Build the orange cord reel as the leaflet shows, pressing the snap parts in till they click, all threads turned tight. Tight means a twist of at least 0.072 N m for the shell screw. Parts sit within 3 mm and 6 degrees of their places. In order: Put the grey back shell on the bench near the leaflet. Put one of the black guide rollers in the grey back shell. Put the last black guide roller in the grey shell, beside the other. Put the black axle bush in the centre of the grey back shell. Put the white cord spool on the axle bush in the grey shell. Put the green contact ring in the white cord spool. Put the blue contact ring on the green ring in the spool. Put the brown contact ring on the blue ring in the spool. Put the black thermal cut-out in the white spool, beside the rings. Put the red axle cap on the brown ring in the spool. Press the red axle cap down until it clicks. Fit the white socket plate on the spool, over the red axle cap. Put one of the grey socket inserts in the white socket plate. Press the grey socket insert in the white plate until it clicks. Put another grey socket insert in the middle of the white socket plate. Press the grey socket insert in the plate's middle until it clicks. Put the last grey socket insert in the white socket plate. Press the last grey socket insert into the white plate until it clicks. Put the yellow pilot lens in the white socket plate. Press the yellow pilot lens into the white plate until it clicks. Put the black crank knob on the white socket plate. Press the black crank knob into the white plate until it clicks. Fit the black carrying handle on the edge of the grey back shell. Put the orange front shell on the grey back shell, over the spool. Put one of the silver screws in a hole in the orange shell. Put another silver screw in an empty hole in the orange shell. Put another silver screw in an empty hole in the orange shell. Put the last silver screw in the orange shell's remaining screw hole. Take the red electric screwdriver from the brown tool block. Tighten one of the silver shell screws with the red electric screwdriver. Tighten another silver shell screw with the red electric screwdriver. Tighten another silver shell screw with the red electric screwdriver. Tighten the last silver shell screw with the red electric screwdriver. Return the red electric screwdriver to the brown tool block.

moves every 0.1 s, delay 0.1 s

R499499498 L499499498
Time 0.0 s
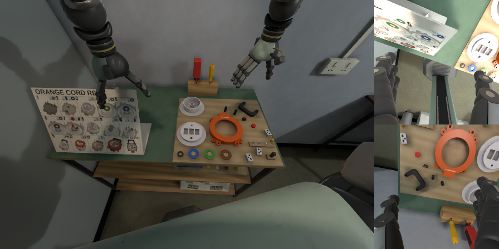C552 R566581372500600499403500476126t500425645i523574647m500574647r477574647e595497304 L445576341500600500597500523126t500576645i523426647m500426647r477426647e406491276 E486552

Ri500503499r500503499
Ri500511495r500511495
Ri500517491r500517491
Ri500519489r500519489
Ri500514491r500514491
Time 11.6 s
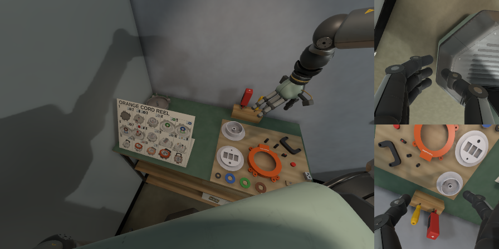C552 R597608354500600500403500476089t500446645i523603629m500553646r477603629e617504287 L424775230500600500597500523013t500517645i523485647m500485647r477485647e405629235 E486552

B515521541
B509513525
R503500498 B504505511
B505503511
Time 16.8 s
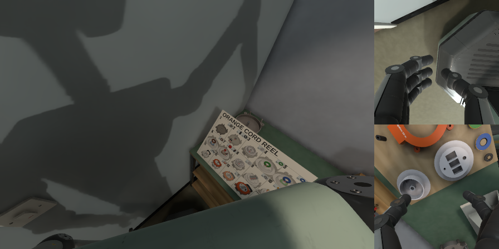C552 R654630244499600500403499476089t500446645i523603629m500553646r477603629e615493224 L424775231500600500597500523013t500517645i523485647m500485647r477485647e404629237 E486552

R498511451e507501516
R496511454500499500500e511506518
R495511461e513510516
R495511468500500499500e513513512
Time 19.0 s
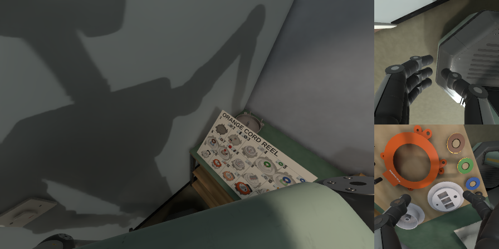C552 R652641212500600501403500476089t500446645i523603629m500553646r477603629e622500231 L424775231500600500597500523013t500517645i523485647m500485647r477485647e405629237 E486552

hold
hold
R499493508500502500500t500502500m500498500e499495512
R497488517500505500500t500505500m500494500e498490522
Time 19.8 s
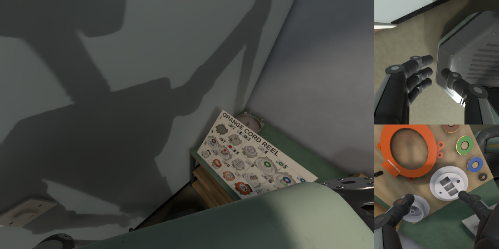C552 R650638227500600500400500492072t500454645i523603629m500543646r477603629e621496242 L424775231500600500597500523013t500517645i523485647m500485647r477485647e404629237 E486552

R491507552500517501500t500505500m500488500
R490507552501517501500t500506500m500488500
R489507552501518501500t500508500m500488500
R489507552500518500500t500510500m500495500
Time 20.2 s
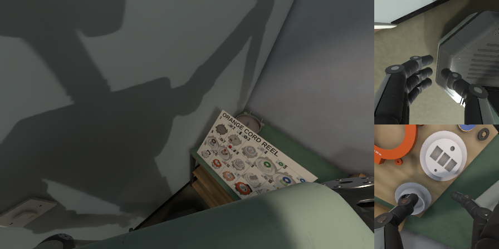C552 R646642250498600501402498518052t500460645i523603629m500530647r477603629e622496248 L424775231500600500597500523013t500517645i523485647m500485647r477485647e405629237 E486552

R488507552500518500500t500511500m500495500
R488507551501517501500t500512500m500497500
R488506551501517501500t500504499i500499501m500492498r500499501
R487506551501518501500t500513496i500495504m500477492r500495504
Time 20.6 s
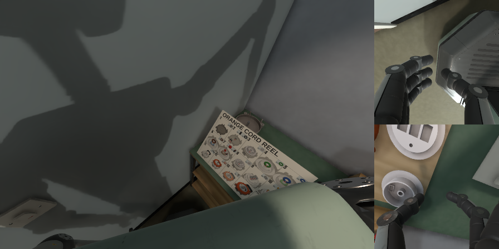C552 R641645273498600501410497544034t500471645i523603629m500523647r477603629e625499252 L424775231500600500597500523013t500517645i523485647m500485647r477485647e405629236 E486552

R487507550501518501500t500502500i500500499m500499500r500500499
R486507550501517501500t500504499i500501500m500499500r500501500
R485506549501517501500t500500502m500512504
R484506551501518500500t500500501
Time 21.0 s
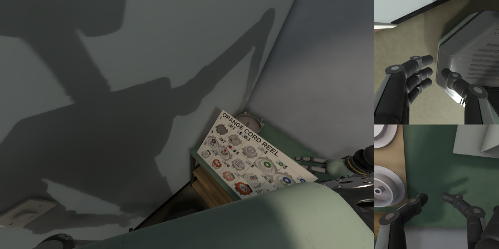C552 R636648295497600502425496566022t500476644i523602630m500516645r477602630e629507257 L424775231500600500597500523013t500517645i523485647m500485647r477485647e405629236 E486552

R484507551500518500500t500500501
R484507549501517500500
R483507548501517501500
R482506549501518501500
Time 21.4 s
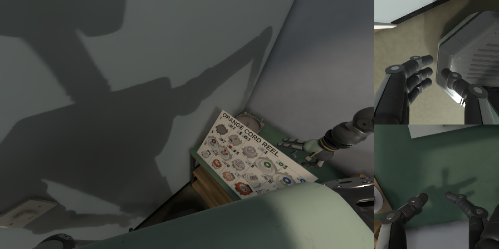C552 R629652318498600504446495584028t500476645i523602629m500522647r477602629e634520264 L424775231500600500597500523013t500517645i523485647m500485647r477485647e405629236 E486552

R482506549501518500500
R482507549501517500500
R482507549501517500500
R482507547501517500500
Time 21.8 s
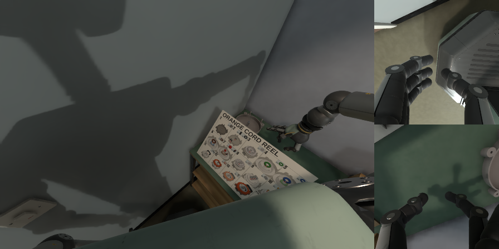C552 R622655340498600505470494595028t500476645i523602629m500522647r477602629e637542273 L424775231500600500597500523013t500517645i523485647m500485647r477485647e405629236 E486552

R480507547501518500500e483567530
R479507547501518499500e475552538
R478507548501517499500e470535544
R478507547501517499500e468520545
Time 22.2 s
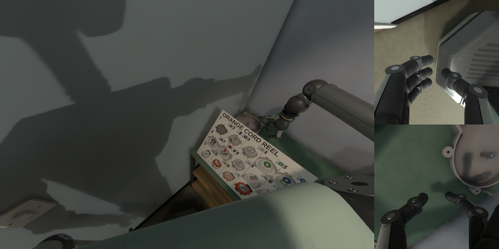C552 R613659362499600506497494600028t500476645i523602629m500522647r477602629e630569286 L424775231500600500597500523013t500517645i523485647m500485647r477485647e404629236 E486552

R478506547501517499500e466509545
R480506545501516499500e464503543
R483506538502514499500e466503537
R486507530502512499500
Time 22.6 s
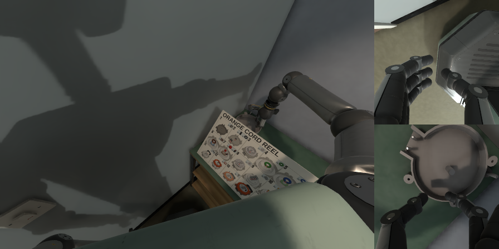C552 R604662382501600506522493597028t500476645i523602629m500522647r477602629e616575305 L424775230500600500597500523013t500517645i523485647m500485647r477485647e405629236 E486552

R491510520502509499500
R495510511501506499500
R497506505
hold
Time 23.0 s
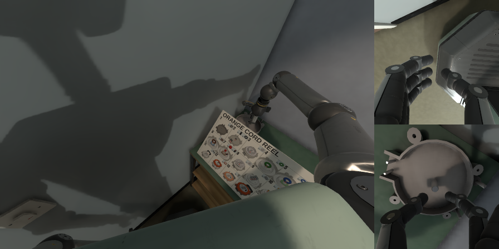C552 R600667391503600507534492594028t500476645i523602629m500522647r477602629e605577314 L424775230500600500597500523013t500517645i523485647m500485647r477485647e405629236 E486552

hold
hold
hold
hold
hold
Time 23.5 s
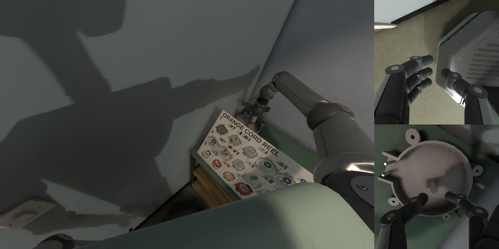C552 R600667391503600508533492594028t500476645i523602629m500522647r477602629e604577315 L424775230500600500597500523013t500517645i523485647m500485647r477485647e405629236 E486552

R500498498
hold
hold
hold
R496504499
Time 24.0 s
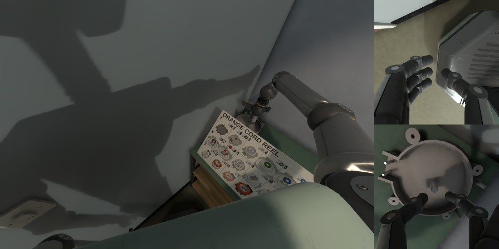C552 R600667391503600508533492594028t500476645i523602629m500522647r477602629e605577315 L424775230500600500597500523013t500517645i523485647m500485647r477485647e405629236 E486552

R494511499
R496513499
R499510499
R500506498
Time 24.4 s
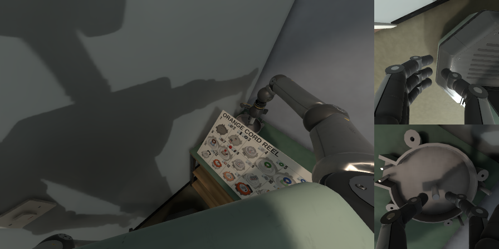C552 R599671391503600508533492594028t500476645i523602629m500522647r477602629e603579315 L424775230500600500597500523013t500517645i523485647m500485647r477485647e405629236 E486552

hold
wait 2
Rt500504500m500496500
Rt500505500m500494500
R499499498t500505500
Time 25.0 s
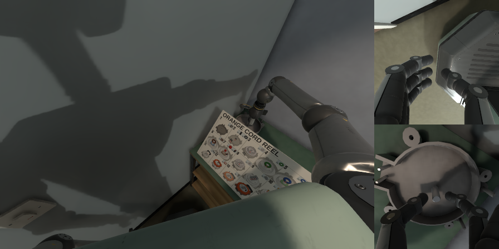C552 R599673391503600508533492594027t500477645i523602629m500522647r477602629e602579315 L424775230500600500597500523013t500517645i523485647m500485647r477485647e405629236 E486552

Rt500505500m500494500
Rt500505500m500494500
Rt500505500m500494500
Rt500505500m500494500
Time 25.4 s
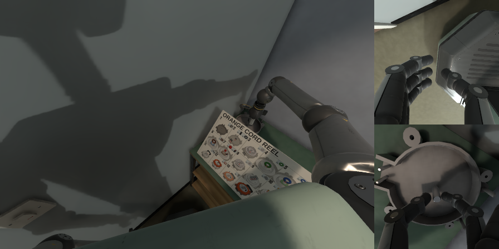C552 R599673391503600508533492594015t500482645i523602629m500515647r477602629e603580315 L424775230500600500597500523013t500517645i523485647m500485647r477485647e405629236 E486552

Rt500505500m500499499
Rt500504499m500492497
Rt500510496i500496504m500483492r500496504
Rt500515492i500494505m500474486r500494505
Rt500516492i500494505m500473486r500494505
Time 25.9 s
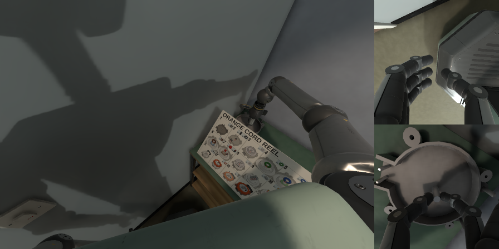C552 R599673391503600508533492594009t500486645i523601630m500512647r477601630e603580315 L424775230500600500597500523013t500517645i523485647m500485647r477485647e405629236 E486552

R499498499t500516492i500494505m500473486r500494505
Ri500494505r500494505
Ri500493505r500493505
hold
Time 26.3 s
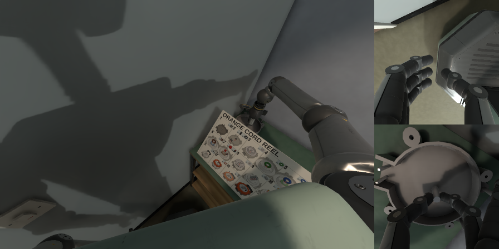C552 R599673391503600508533492594007t500486645i523594637m500512646r477594636e602580315 L424775230500600500597500523013t500517645i523485647m500485647r477485647e405629236 E486552

hold
Ri500496503r500496503
Ri500495503r500495503
R499497498
Ri500499500r500499500
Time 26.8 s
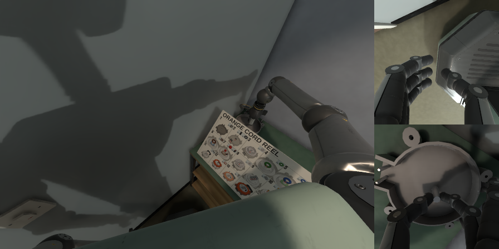C552 R599673391503600508533492594008t500486645i523586642m500512646r477586642e602580315 L424775230500600500597500523013t500517645i523485647m500485647r477485647e404629236 E486552

Ri500499500r500499500
Ri500498501r500498501
Ri500496502r500496502
R499496499
R499491499
R500486497500499500500i500497501r500497501
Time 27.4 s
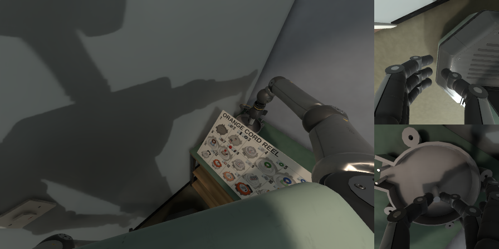C552 R599673390503600508533492594008t500486645i523582643m500512647r477582643e603579315 L424775230500600500597500523013t500517645i523485647m500485647r477485647e404629236 E486552

R504484491500496500500
R507483484500491500500
R510487478500487500500i500498501m500474487r500498501
R512492474500484500500
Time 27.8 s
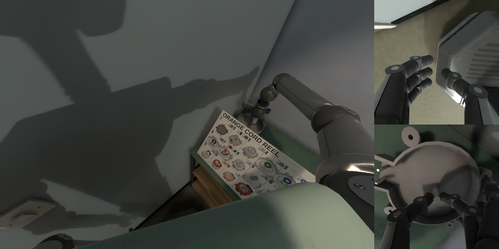C552 R601667387502600508527492596007t500486645i523579645m500512647r477579645e609577311 L424775230500600500597500523013t500517645i523485647m500485647r477485647e405629235 E486552

R514496473500482500500
R514497473500481500500
R513498473500481500500
R513498473500482501500
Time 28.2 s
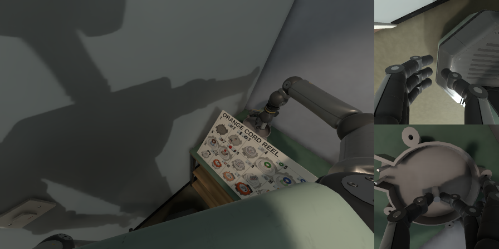C552 R607665376501600508500492600007t500486645i523578645m500512647r477578645e620574301 L424775230500600500597500523013t500517645i523485647m500485647r477485647e404629236 E486552

R513498473500482501500
R514498473500482500500
R514498473500482500500
R513498474500482500500
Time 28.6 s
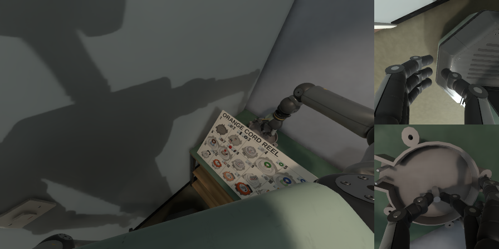C552 R613666365497600508472492596007t500486645i523578645m500512647r477578645e628569291 L424775230500600500597500523013t500517645i523485647m500485647r477485647e404629236 E486552

R513498474500482500500
R513498473500482500500
R514498472500482500500
R514498473500482500500
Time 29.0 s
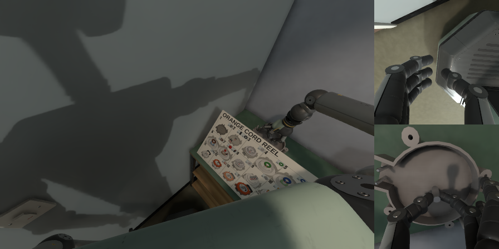C552 R619666353495600507447491584007t500486645i523578645m500512647r477578645e633561282 L424775230500600500597500523013t500517645i523485647m500485647r477485647e404629236 E486552

R513498473500482500500
R513498473500481500500
R514498473500481500500
R514499473500482500500
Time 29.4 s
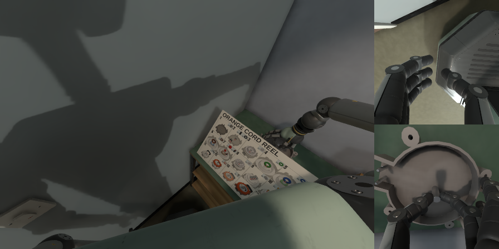C552 R625666342493600505426491566007t500486645i523578645m500512647r477578645e637553275 L424775230500600500597500523013t500517645i523485647m500485647r477485647e404629236 E486552

R513499473500482500500
R513498474500482500500
R514498474500482500500
R513498473500482500500e502488488
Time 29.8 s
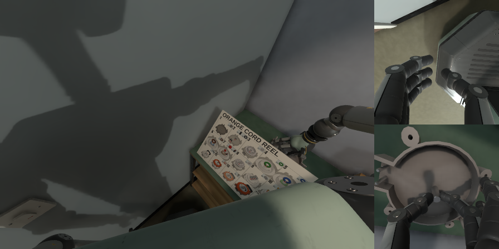C552 R631666330492600503410491543007t500486645i523578645m500512647r477578645e638545270 L424775231500600500597500523013t500517645i523485647m500485647r477485647e404629236 E486552

R513498473500482500500e501488490
R513498474500482500500e500488493
R514500472500482499500
R513500474500482500500
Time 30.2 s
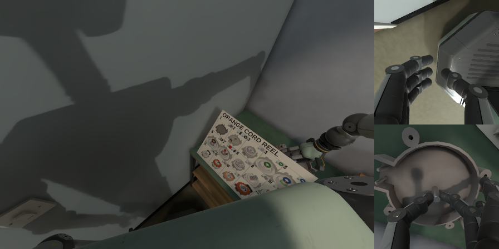C552 R637666319491600500402491516008t500486645i523578645m500512647r477578645e638539266 L424775231500600500597500523013t500517645i523485647m500485647r477485647e404629236 E486552

R512501476500484500500
R510503480500486500500
R507505485500489500500
R504506491500492500500
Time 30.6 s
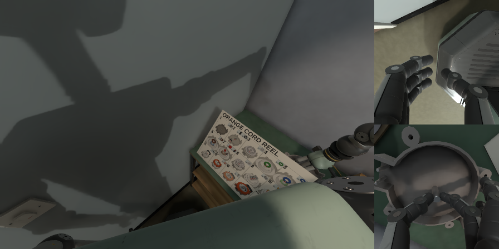C552 R642668309491600498401490491008t500486645i523578645m500512647r477578645e638535264 L424775231500600500597500523013t500517645i523485647m500485647r477485647e404629236 E486552

R501503496
R500500498500499499500
hold
hold
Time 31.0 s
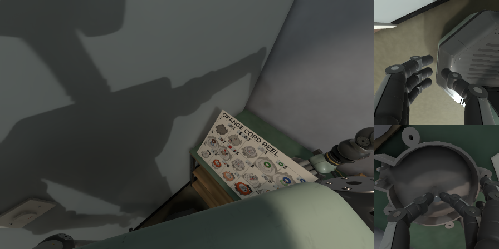C552 R644670307491600498402491484008t500486645i523578645m500512647r477578645e638536264 L424775231500600500597500523013t500517645i523485647m500485647r477485647e404629236 E486552

hold
hold
hold
R499499500
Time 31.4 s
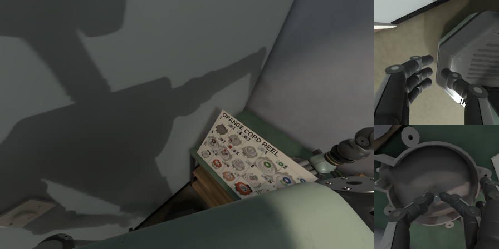C552 R644670307491600498402491484008t500486645i523578645m500512647r477578645e638536265 L424775231500600500597500523013t500517645i523485647m500485647r477485647e404629236 E486552

hold
hold
hold
R500501499501500502500
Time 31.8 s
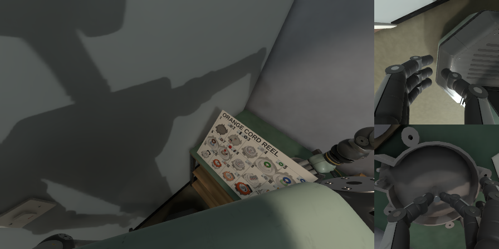C552 R644670307491600498402491484008t500486645i523578645m500512647r477578645e638536265 L424775231500600500597500523013t500517645i523485647m500485647r477485647e404629236 E486552

R500504498501500503500
R500505498
R500504499
R500501499
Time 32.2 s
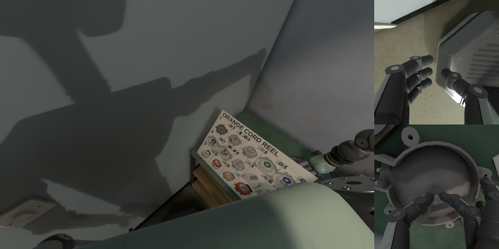C552 R644672307488599498402488484008t500486645i523578645m500512647r477578645e638538265 L424775231500600500597500523013t500517645i523485647m500485647r477485647e404629236 E486552

hold
hold
R499499499t500512495m500480491
Rt500504498m500493497
Rt500499500m500501500
